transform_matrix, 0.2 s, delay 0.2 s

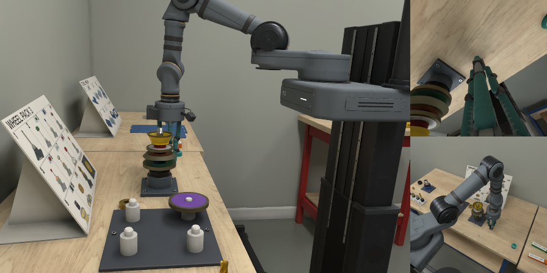R 480 -214 52, 0 0 -100, 0 -100 0, 32. Base. Camera 535 909 403, -15 -96 -23, -99 15 4
matrix: 1.000 0.001 0.003 0.480 0.001 -1.000 -0.001 -0.214 0.003 0.001 -1.000 0.052; gripper: 0.032
base: 0.000 0.000 0.000

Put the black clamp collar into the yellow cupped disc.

matrix: 1.000 0.003 0.003 0.480 0.003 -1.000 -0.001 -0.209 0.003 0.001 -1.000 0.137; gripper: 0.020
